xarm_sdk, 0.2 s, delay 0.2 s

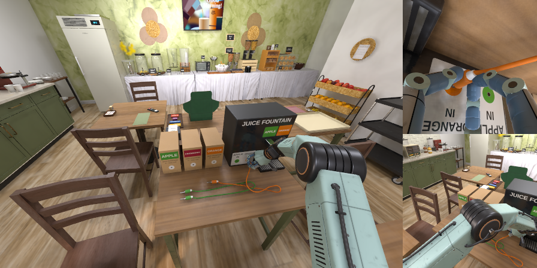R 656 -129 856, 39 33 -86, -29 93 23, 9, tips 0 -18 147, 6 9 145, -5 9 143. Base. Camera 63 206 1496, 83 -3 -56, -4 -100 0
arm.set_servo_cartesian([656.3, -129.1, 855.8, 165.1, 27.5, -169.5])
arm.set_gripper_position(55)
arm.move_thumb(0.0, -17.7, 146.6)
arm.move_index(5.7, 8.6, 144.7)
arm.move_middle(-4.8, 8.6, 142.7)
base.move(0.0, 0.0, 0.0)

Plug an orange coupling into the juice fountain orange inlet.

arm.set_servo_cartesian([665.5, -127.4, 856.0, 162.0, 28.1, -170.6])
arm.set_gripper_position(161)
arm.move_thumb(0.0, 14.0, 126.3)
arm.move_index(-24.0, -13.8, 114.8)
arm.move_middle(19.4, -11.2, 118.0)
